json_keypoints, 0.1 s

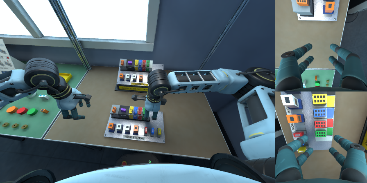R 341 -83 112, 5 2 -100, 98 -19 4, 62, tips 18 -39 131, 19 39 131, -19 29 130, -19 -29 130. L 343 240 159, 0 0 -100, -99 16 0, 42, tips 19 29 131, 19 -29 131, -19 -28 131, -19 29 131. Base. Camera 129 -4 549, 62 -5 -78, -7 -100 0
{"right": {"points": [334.6, -85.2, 232.0, 300.5, -74.9, 110.3, 380.6, -90.6, 114.0], "thumb": [18.2, -39.3, 130.8], "index": [18.6, 38.6, 131.3], "middle": [-18.6, 29.1, 130.3], "ring": [-18.6, -29.3, 130.4]}, "left": {"points": [342.6, 240.4, 279.4, 312.1, 245.3, 159.3, 373.7, 235.4, 159.4], "thumb": [18.6, 29.1, 131.1], "index": [18.6, -29.4, 131.1], "middle": [-18.6, -28.2, 130.6], "ring": [-18.6, 28.8, 131.0]}, "base": [0.0, 0.0, 0.000]}

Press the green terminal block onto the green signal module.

{"right": {"points": [337.6, -139.6, 278.7, 294.6, -129.0, 157.5, 388.0, -147.2, 160.1], "thumb": [18.2, -45.1, 130.3], "index": [18.6, 45.9, 131.5], "middle": [-18.6, 44.7, 131.4], "ring": [-18.6, -45.3, 131.4]}, "left": {"points": [342.3, 240.3, 279.5, 312.0, 245.2, 159.4, 373.4, 235.3, 159.6], "thumb": [18.6, 29.5, 131.1], "index": [18.6, -29.6, 130.8], "middle": [-18.6, -28.4, 130.6], "ring": [-18.6, 29.0, 130.9]}, "base": [0.2, 0.1, 0.000]}
